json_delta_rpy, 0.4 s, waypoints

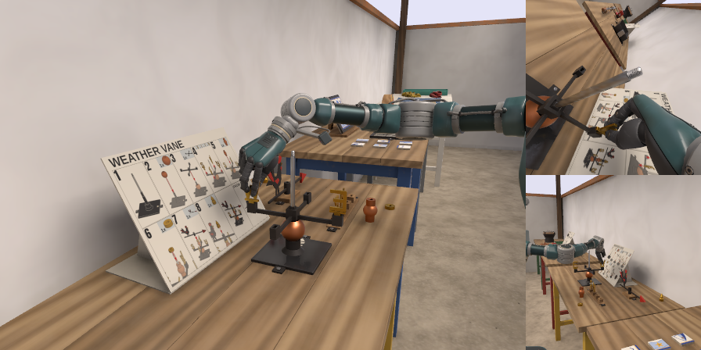R 613 221 152, 34 15 -93, -20 98 9, 0, tips 15 39 125, 25 51 126, 6 55 125, -10 43 56, -22 42 51. Base. Camera -1 791 429, 68 -67 -28, -71 -71 -2

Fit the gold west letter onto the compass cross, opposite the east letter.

{"arm": {"position": {"x": 0.1, "y": 0.0, "z": -0.1}, "grip": 0.06, "thumb": {"thumb_x": 0.1, "thumb_y": -3.2, "thumb_z": 0.4}, "index": {"index_x": 0.6, "index_y": 6.3, "index_z": 1.7}, "middle": {"middle_x": 0.1, "middle_y": 3.5, "middle_z": 0.4}, "ring": {"ring_x": -0.1, "ring_y": 0.2, "ring_z": 0.0}, "little": {"little_x": 0.6, "little_y": -0.8, "little_z": 0.3}}}
